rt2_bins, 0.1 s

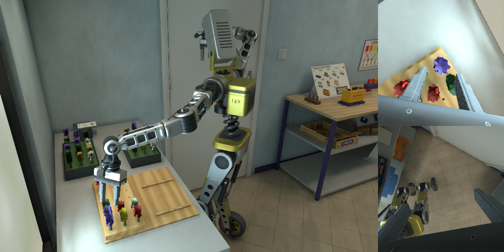R 297 -358 475, 0 0 -100, 0 -100 0, 110. L 175 791 156, -3 26 -97, 100 10 0, 47. Base. Camera -467 1410 839, 41 -81 -41, -89 -45 0

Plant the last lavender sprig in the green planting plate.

0 128 128 128 128 128 128 0 128 130 118 128 128 128 145 128 128 128
